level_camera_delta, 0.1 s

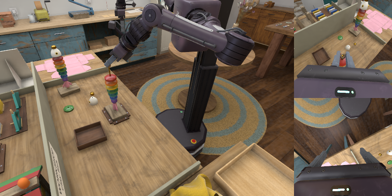R -173 318 1225, -1 100 0, 12 1 -99, 110. L -169 320 663, -69 70 15, 22 0 98, 17. Camera 626, 0 61 79, 100 0 0

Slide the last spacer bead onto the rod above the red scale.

R500500500500500500500 L500524500500500500495
